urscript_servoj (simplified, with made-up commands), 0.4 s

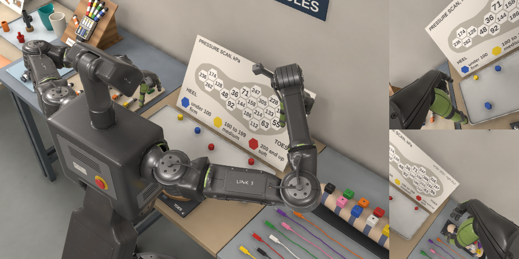R joints 108 73 -79 112 -91 94 -139, 425 -331 359, -19 3 -98, 98 -2 -19, 38, tips 15 21 124, 24 73 125, 6 73 125, -10 40 66, -21 39 59. L joints 82 67 -92 132 46 -72 73, 429 237 158, -1 0 -100, -100 -2 1, 63, tips 15 6 125, 15 -99 125, 6 -44 74, -10 -40 66, -22 -39 60. Torso joints 468. Base. Camera -531 -772 1373, 54 45 -71, 61 -79 -4
right: servoj([1.8936, 1.2696, -1.3797, 1.9467, -1.5804, 1.6323, -2.4339])
right: rq_move(155)
right: set_thumb([0.015, 0.021, 0.124])
right: set_index([0.024, 0.073, 0.125])
right: set_middle([0.006, 0.073, 0.125])
right: set_ring([-0.010, 0.040, 0.066])
right: set_little([-0.021, 0.039, 0.059])
left: servoj([1.4296, 1.1759, -1.6126, 2.2972, 0.8049, -1.2491, 1.2814])
left: rq_move(89)
left: set_thumb([0.015, 0.006, 0.125])
left: set_index([0.015, -0.099, 0.125])
left: set_middle([0.006, -0.044, 0.074])
left: set_ring([-0.010, -0.040, 0.066])
left: set_little([-0.022, -0.039, 0.060])
set_torso([0.468])
set_base([0.000, 0.000, 0.0000])

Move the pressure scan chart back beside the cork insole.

right: servoj([1.8969, 1.2862, -1.3755, 1.9583, -1.5753, 1.6329, -2.4374])
right: set_index([0.023, 0.074, 0.125])
right: set_ring([-0.010, 0.040, 0.065])
left: servoj([1.4321, 1.1759, -1.6114, 2.3139, 0.8001, -1.2627, 1.2927])
left: set_little([-0.021, -0.039, 0.060])
set_base([0.036, 0.028, 0.0286])
